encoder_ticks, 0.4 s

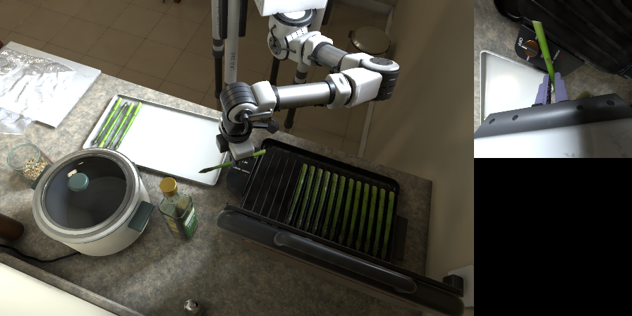R joints -22 110 76 106 68 96 -6, 616 -266 1025, 3 -2 -100, 99 14 3, 9. Torso joints 576. Base. Camera 1008 -377 1756, -47 14 -87, 24 97 3
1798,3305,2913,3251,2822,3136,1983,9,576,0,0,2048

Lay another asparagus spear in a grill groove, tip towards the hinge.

1668,3321,2944,3212,2824,3108,1701,7,576,0,0,2048
